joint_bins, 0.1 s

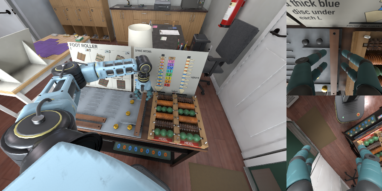R joints 122 84 -91 132 114 -110 -29, 316 -301 263, 0 0 -100, 16 99 0, 112, tips 19 -66 131, 19 66 131, -19 66 131, -19 -66 131. L joints 71 60 -76 104 -100 90 -22, 468 270 69, 0 0 -100, 41 -91 0, 36, tips 19 25 131, 19 -26 131, -19 -26 131, -19 26 131. Torso joints 612. Base. Head 33 49. Camera 118 43 549, 55 36 -75, 55 -84 0

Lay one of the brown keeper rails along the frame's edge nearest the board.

128 128 128 128 128 128 128 255 128 128 128 128 128 128 128 128 128 128 128 128 125 130 127 136 126 126 134 81 128 128 128 128 128 128 128 128 128 128 128 128 128 128 128 128 128 128
